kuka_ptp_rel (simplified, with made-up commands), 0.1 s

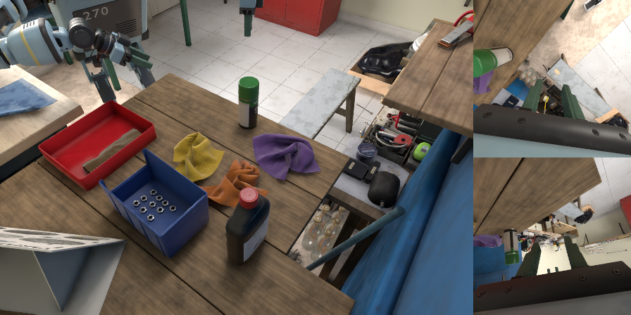R joints 106 45 -84 124 -102 41 6, 447 -11 170, 20 76 -62, -97 25 0, 43. L joints 124 42 -81 76 92 -105 -97, 590 303 244, 0 -1 -100, -74 67 -1, 35. Torso joints 402. Base. Camera 1391 -307 750, -54 38 -75, 58 82 -1

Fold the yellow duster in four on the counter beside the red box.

R: PTP_REL {A1 -0.01, A2 -0.03, A3 -0.01, A4 -0.07, A5 0.05, A6 -0.01, A7 -0.07}
L: PTP_REL {A1 -0.01, A2 -0.03, A3 -0.01, A4 -0.14, A5 -0.02, A6 0.00, A7 -0.11}
SET_base({forward -1.2, left 5.7, turn_left -0.70})
